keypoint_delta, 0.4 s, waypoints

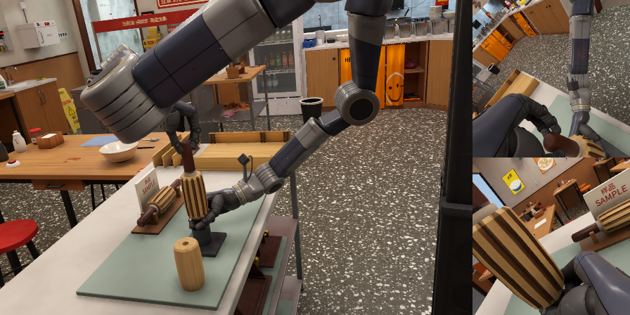R -164 499 860, -49 35 -80, -85 0 52, 0, tips 16 35 123, 16 53 124, 6 45 62, -10 43 56, -22 42 51. L -155 290 872, 0 100 0, -65 0 -76, 18, tips 15 -28 124, 24 -61 125, 6 -62 125, -10 -43 56, -22 -41 51. Base. Camera 581, -4 36 93, 99 12 0

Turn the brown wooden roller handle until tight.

R500500503500499501500499501t500514495i501490496m500500500r500500500l501498501 L501501500502499529499499473t500483495i499509497m500508497r500501500l500500500 B500500500
